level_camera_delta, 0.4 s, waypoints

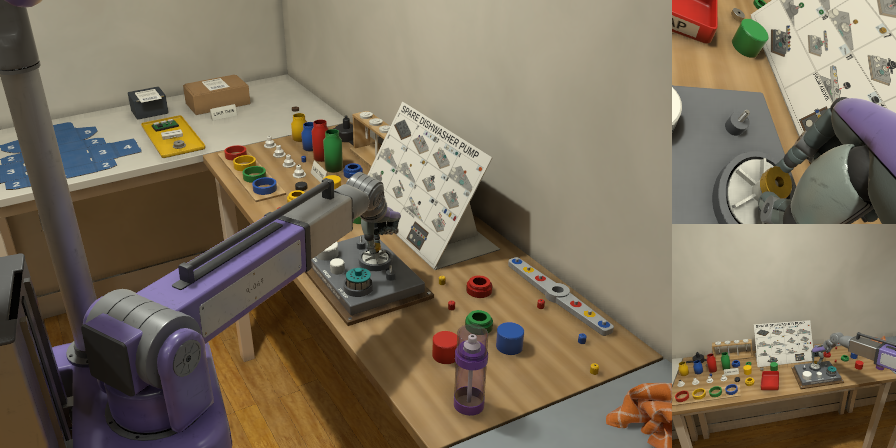R 49 928 1500, -1 100 0, 36 0 93, 2, tips 17 32 122, 15 66 123, 7 32 70, -8 28 65, -17 31 56. Base. Camera 1856, -2 50 87, 100 5 0

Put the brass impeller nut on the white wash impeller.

R499501501501600499498t502516495i502483496m500500500r500500499l500500501 B500500500
